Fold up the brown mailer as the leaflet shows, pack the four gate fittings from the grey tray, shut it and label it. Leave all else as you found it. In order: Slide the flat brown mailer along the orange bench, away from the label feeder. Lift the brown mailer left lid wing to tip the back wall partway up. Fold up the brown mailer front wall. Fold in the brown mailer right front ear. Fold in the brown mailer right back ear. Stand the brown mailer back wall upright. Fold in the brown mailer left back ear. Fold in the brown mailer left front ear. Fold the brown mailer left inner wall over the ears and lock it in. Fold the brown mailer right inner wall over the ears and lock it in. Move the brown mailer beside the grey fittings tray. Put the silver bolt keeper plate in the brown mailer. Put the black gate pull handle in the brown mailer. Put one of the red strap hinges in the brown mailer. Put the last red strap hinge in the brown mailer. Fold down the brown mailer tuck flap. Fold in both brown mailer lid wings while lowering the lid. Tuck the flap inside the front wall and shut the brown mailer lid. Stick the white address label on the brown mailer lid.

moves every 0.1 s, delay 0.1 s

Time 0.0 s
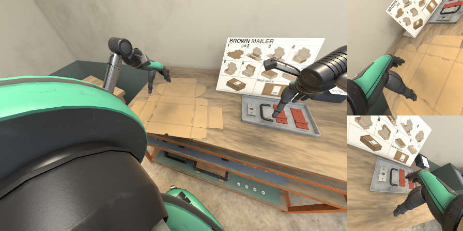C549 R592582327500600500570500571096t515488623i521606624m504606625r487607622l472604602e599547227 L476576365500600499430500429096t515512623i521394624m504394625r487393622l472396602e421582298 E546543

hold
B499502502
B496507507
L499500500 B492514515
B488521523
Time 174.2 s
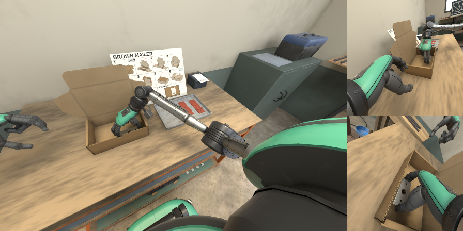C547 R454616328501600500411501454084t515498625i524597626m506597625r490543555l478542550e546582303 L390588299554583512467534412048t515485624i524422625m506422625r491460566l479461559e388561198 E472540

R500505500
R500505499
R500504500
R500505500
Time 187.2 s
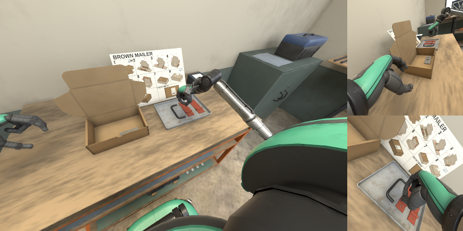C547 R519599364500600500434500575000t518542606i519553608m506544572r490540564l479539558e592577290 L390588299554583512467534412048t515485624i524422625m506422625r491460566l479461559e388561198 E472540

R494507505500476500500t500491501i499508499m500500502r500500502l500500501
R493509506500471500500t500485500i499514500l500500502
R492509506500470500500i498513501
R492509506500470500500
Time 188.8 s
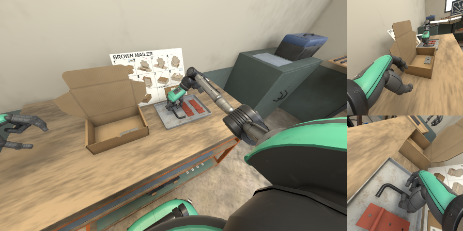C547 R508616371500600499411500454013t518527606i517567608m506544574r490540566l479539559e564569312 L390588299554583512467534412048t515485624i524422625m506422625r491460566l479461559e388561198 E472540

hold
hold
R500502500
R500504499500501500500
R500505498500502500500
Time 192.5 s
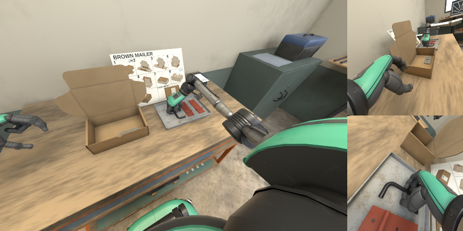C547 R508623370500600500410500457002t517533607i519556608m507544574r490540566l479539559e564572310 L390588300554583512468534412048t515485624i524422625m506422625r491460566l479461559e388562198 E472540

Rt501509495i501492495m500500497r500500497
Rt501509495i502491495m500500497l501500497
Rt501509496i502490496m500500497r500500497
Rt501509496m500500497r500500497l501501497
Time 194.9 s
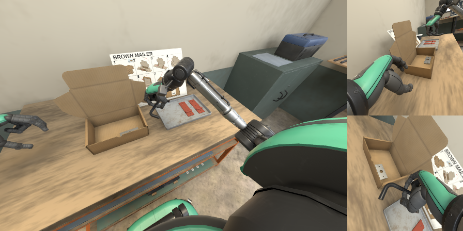C547 R483586341501600500411501546001t518535606i520556607m507545562r490542556l478542551e575577302 L390588299554583512467534412048t515485624i524422625m506422625r491460566l479461559e388562198 E472540

R438518487501531501500
R437521495500531500500
R443523500500528500500
R454526504501523500500
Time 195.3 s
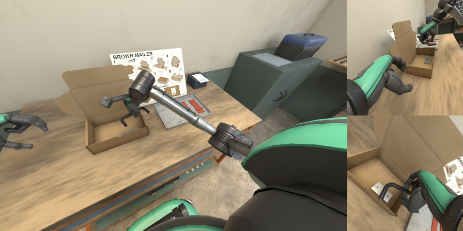C547 R458593336500600499438501579001t518535606i520556608m507545562r490542556l478542551e552583302 L390588299554583512467534412048t515485624i524422625m506422625r491460566l479461559e388561198 E472540

R471531505501515500500
R488536503
R499541501500502500500
R502543501
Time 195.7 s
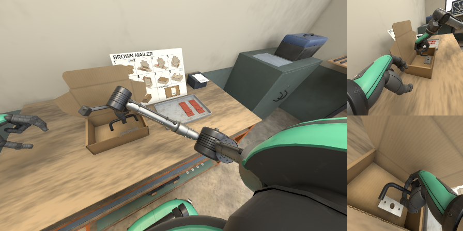C547 R448606337500600500453500588001t518535606i520556608m507545562r490542556l478542551e539584299 L390588299554583512467534412048t515485624i524422625m506422625r491460566l479461559e388561198 E472540

R502534501
R501518500
hold
hold
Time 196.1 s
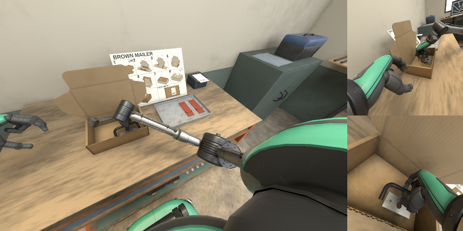C547 R448617337500600500453500588001t518535606i520556608m507545562r490542556l478542551e541588295 L390588299554583512468534412048t515485624i524422625m506422625r491460566l479461559e388561198 E472540

hold
R501500500
R500502500
R500504500
R500505500
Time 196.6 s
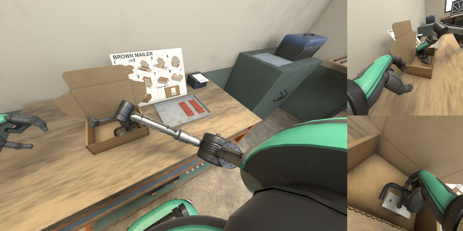C547 R448618337500600500453500588001t518535606i520556608m507545562r490542556l478542551e541588295 L390588299554583512467534412048t515485624i524422625m506422625r491460566l479461559e388561198 E472540

R501505500
R501505500t502509495i501490494r500501500
R500505500
R500505500
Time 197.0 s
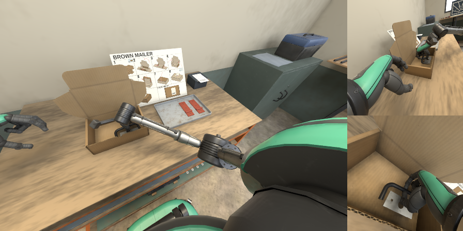C547 R448620337500600500453500588001t518534606i520556607m507545562r490543556l478542551e542588295 L390588299554583512467534412048t515485624i524422625m506422625r491460566l479461559e388561198 E472540

R500504500
R500505500
R500505500
R500499500
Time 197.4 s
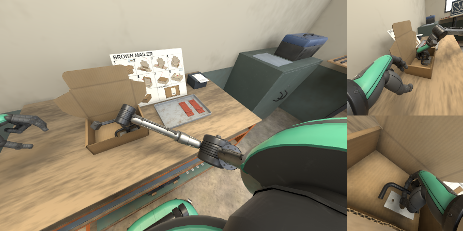C547 R448622337500600500453500588000t518535605i520556607m507545562r490543556l478542551e542589294 L390588300554583512467534412048t515485624i524422625m506422625r491460566l479461559e388562198 E472540

hold
R500499500
hold
hold
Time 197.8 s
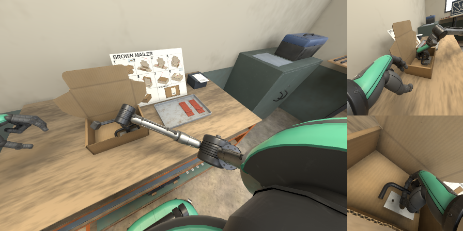C547 R448622337500600500453500588000t518535606i520556607m507545562r490543556l478542551e542589294 L390589299554583512468534412048t515485624i524422625m506422625r491460566l479461559e388561198 E472540

hold
hold
R500498500t502507497i501492495
Rt500503499i500497498
R501497500t500499500i500501500
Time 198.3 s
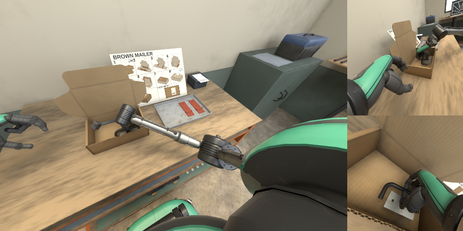C547 R448622337500600500453500588001t519534606i520556607m507545562r490543556l478542551e542589294 L390588299554583512467534412048t515485624i524422625m506422625r491460566l479461559e388561198 E472540

R501497500
R500497500t500498500i500502500
R500494499t500496500i499506500m500499502r500499502l500499501
R500478499t499493501i498509500m500499506r500498503l501498503
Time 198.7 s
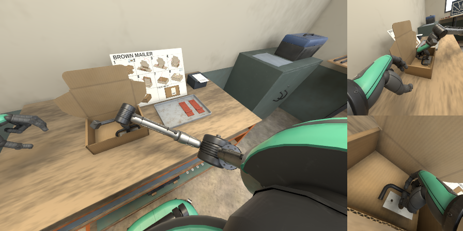C547 R448621337500600500453500588003t518533606i520557608m507545562r490543556l478542551e542589294 L390588299554583512467534412048t515485624i524422625m506422625r491460566l479461559e388562198 E472540

R500459499t499496500r500497505l501497504
R500447499m500500506r500499506l501499505
R502447496m500500506
R508453484m500500505r500500504l501499503
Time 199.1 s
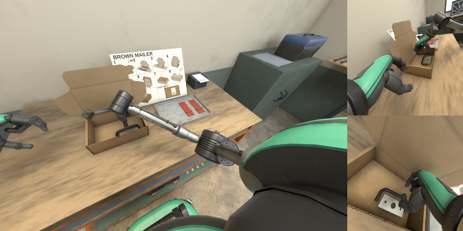C547 R448605337500600500453500588012t517528606i518566608m507544569r490540562l479539556e540586297 L390588299554583512467534412048t515485624i524422625m506422625r491460566l479461559e388562198 E472540

R513461473i499500500r500500502l500500502e502496504
R512477477m500500502r500500502l500500502e503499502
Re501499501
R501500498
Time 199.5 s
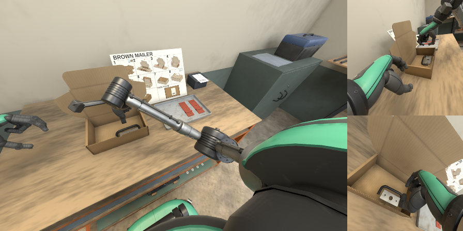C547 R452592329500600501453499588012t517528606i517566608m507544574r490541565l478539559e539584299 L390588300554583512467534412048t515485624i524422625m506422625r491460566l479461559e388561198 E472540

hold
R500500500
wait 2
Rt500497504i500504506m499500504
Rt500487514i500516515m499504521
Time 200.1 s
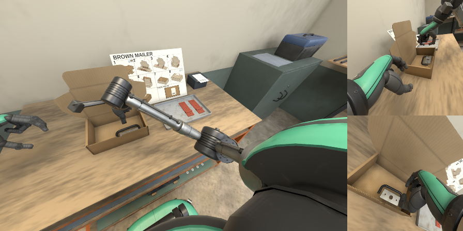C547 R452592329500600500453500588012t517528606i517566608m507544574r490541566l478539559e539584299 L390589300554583512467534412048t515485624i524422625m506422625r491460566l479461559e388562198 E472540

Rt501475518i502529517m498526543
Rt501468513i505532510m499552545
Rt498473504i506523502m500556529
Rt497484499m502536508
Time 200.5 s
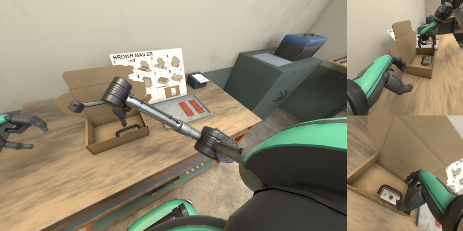C547 R452592329500600500453500588061t518504625i519595626m504566617r490541566l478539559e539584299 L390589300554583512468534412048t515485624i524422625m506422625r491460566l479461559e388562198 E472540

Rt497493498m502518500
Ri501502499m501507499
R501499501500498500500t499504501i501498501m501497500
R509496504500489500500t500510501i501493500m500489499
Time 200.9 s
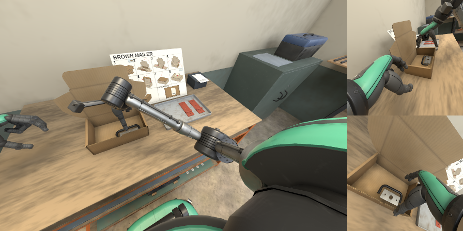C547 R452592329500600500453500588096t515488623i523603625m506605626r490541566l478539559e539584299 L390589300554583512467534412048t515485624i524422625m506422625r491460566l479461559e388562198 E472540

R520493508500478500500t500515501i500490500m500488500
R534492510500472500500t500513500i500490499m500488500
R545495511499470500500t500510500i500490500m500495501
R553499513499470500500t500505500i500496500m500495500
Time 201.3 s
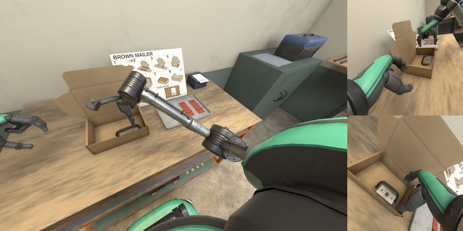C547 R459590332500600500433500574075t515502624i523592625m506593625r490541566l478539559e549584301 L390589300554583512468534412048t515485624i524422625m506422625r491460566l479461559e388562198 E472540

R558502516499470500500i500499500m500499500
R560506520500471500500t500509500i500498500m500496499r500500499
R560510525500471500500t500501500i500498500m500498500r500499500
R557514529499471500500t500506500i500496500m500496500
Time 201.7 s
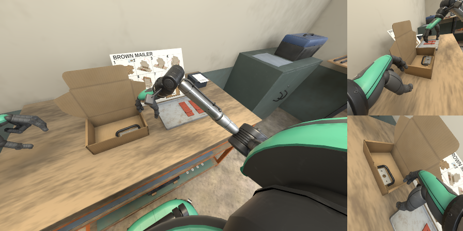C547 R481590338500600500409500541064t515509625i524588625m506588625r490541566l478539559e573580300 L390589300554583512468534412048t515485624i524422625m506422625r491460566l479461559e388562198 E472540

R555517532499470500500t500497500i500499500m500499500r500500501
R552519535499470500500m500499500
R549520537500470500500
R546519538500471500500
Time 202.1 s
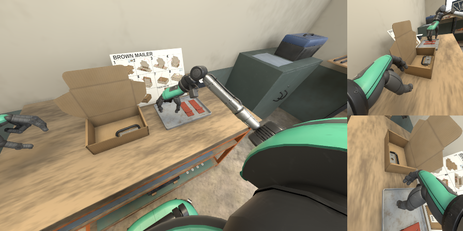C547 R503597351500600500400500502060t515510625i523585626m506585625r490540566l478539559e585574299 L390589300554583512468534412048t515485624i524422625m506422625r491460566l479461559e388562198 E472540

R545519538500470499500
R544515536501470499500
R541513531501471499500
R532516522500478500500
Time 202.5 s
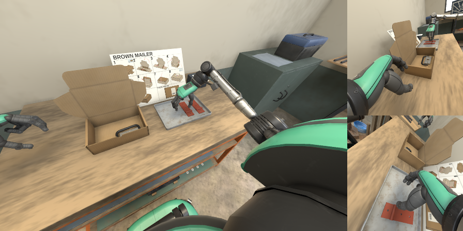C547 R521604366500600499407500462061t515509625i524585626m506585625r490540566l478539559e580569307 L390589299554583512468534412048t515485624i524422625m506422625r491460566l479461559e388562198 E472540

R521520513500485499500
R510516506
R504507502
hold
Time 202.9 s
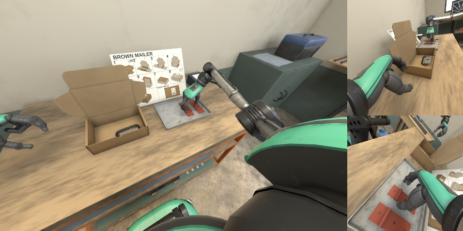C547 R531611373500600499419499442061t515509625i524585626m506585625r490540566l478539559e573564312 L390589299554583512467534412048t515485624i524422625m506422625r491460566l479461559e388562198 E472540

hold
hold
R500501500
R500503499
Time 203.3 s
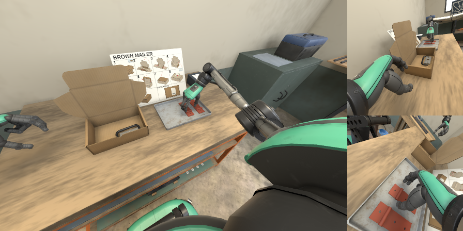C547 R531611373500600500418500442061t515509625i524585626m506585625r490540566l478539559e573564312 L390589300554583512467534412048t515485624i524422625m506422625r491460566l479461559e388562198 E472540

R500505498
R500505497
R500505498500501500500
R500505498
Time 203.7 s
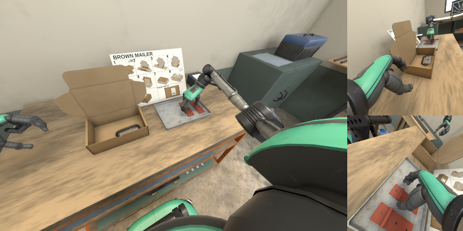C547 R531613372500600500418500442061t515509625i524585626m506585625r490540566l478539559e573565312 L390589300554583512467534412048t515485624i524422625m506422625r491460566l479461559e388562198 E472540

R500506499
R500506499
R500506500
R500506500
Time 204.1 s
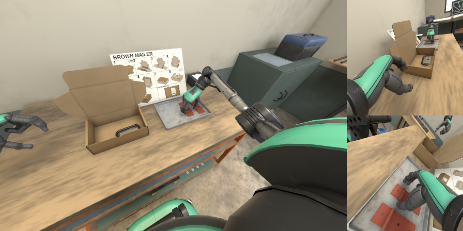C547 R531616372501600500418500443061t515509625i524585626m506585625r490540566l478539559e573566311 L390589300554583512467534412048t515485624i524422625m506422625r491460566l479461559e388562198 E472540

R500506500
R500506500
R500505500
R500505500
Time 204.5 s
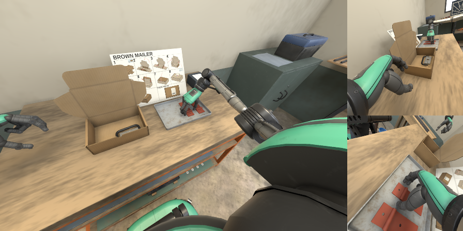C547 R531618372500600500418500443061t515509625i524585626m506585625r490540566l478539559e573567311 L390589300554583512467534412048t515485624i524422625m506422625r491460566l479461559e388562198 E472540

R500506499
R500499500
R501499500
hold
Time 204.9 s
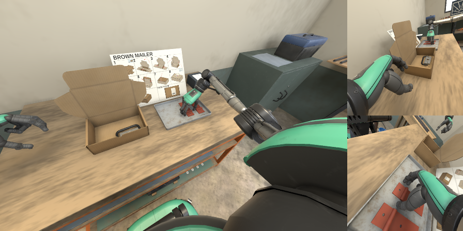C547 R531619372500600500418500443061t515509625i523585626m506585625r490540566l478539559e572567311 L390589300554583512468534412048t515485624i524422625m506422625r491460566l479461559e388562198 E472540

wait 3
R500500500
R500501500
hold
hold
Rt500504500i500495500m500495500
hold
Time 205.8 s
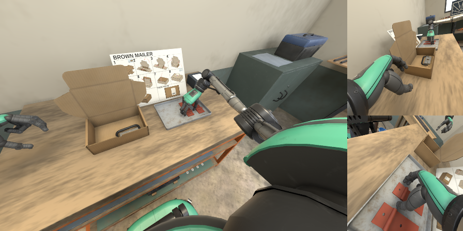C547 R531619372500600500418500443061t515509625i523585626m506585625r490540566l478539559e573567311 L390589300554583512467534412048t515485624i524422625m506422625r491460566l479461559e388562198 E472540

Rt500504500
Rt500504500i500495500m500495500
Rt500504500i500495500m500495500
Rt500504500i500495500m500495500
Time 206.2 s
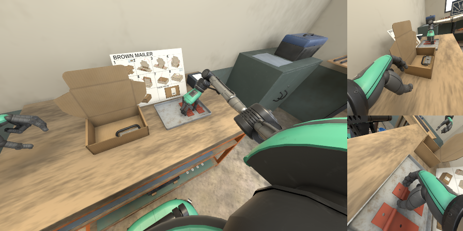C547 R531619372500600500418500443051t515514625i524580626m506579625r490540566l478539559e573567311 L390589300554583512468534412048t515485624i524422625m506422625r491460566l479461559e388562198 E472540

Rt500504500i500495500m500495500
Rt500504500i500495500m500495500
Rt500504500i500495500m500495500
Rt500499500i500494500m500501500
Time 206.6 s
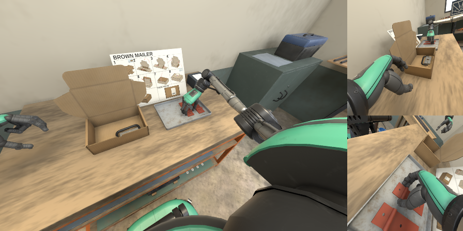C547 R531619372500600499418500443044t515516625i524576626m506574625r490540566l478539559e573567311 L390589300554583512468534412048t515485624i524422625m506422625r491460566l479461559e388562198 E472540

Ri500494500
Rt500508499i500496499m500496499r500500499
Rt502524495i499491498m500489497r500500497l500500498
Rt503536490i498485496m499483495l501500497
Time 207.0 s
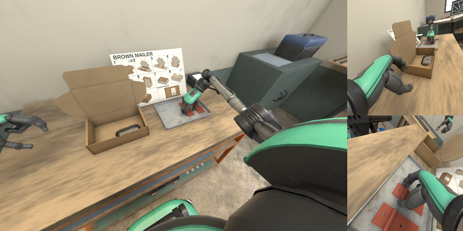C547 R531619372500600499418500443042t515516625i524573626m506573625r490540566l478539559e573567311 L390589300554583512468534412048t515485624i524422625m506422625r491460566l479461559e388562198 E472540

Rt503537488i498484495m499483494r500500497
Rt503537488i498484496m499481494r500500497l501501497
R500497500m500480493r500500497
R500490500r500500497l500500498
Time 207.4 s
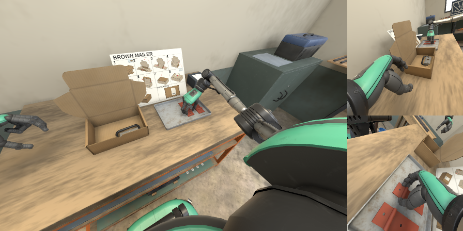C547 R531619372500600499418500443038t515519624i523571625m506574625r490540562l479540556e572567311 L390589300554583512467534412048t515485624i524422625m506422625r491460566l479461559e388562198 E472540

R499479499501501500500r500500497l500500498
R497466499
R484462493500507500500t503534489m498478492r500501497l500501498
R463466484500516500500
